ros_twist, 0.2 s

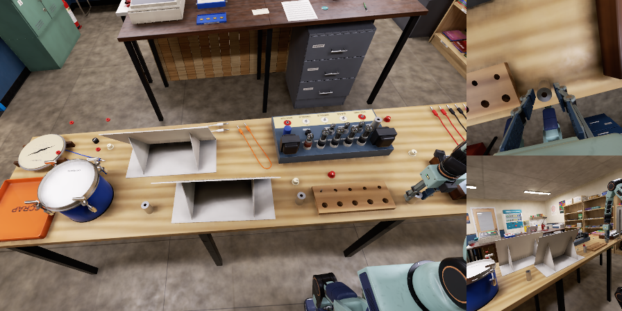R 355 -171 53, 1 -1 -100, -1 -100 1, 48. Base. Camera -17 503 945, 57 2 -82, -5 -100 -6

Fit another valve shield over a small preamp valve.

twist: {linear: {x: 0.000, y: 0.000, z: 0.002}, angular: {x: 0.00, y: 0.00, z: 0.04}}
gripper: {position: 0.022}
cmd_vel: {linear: {x: 0.000, y: 0.000}, angular: {z: 0.00}}
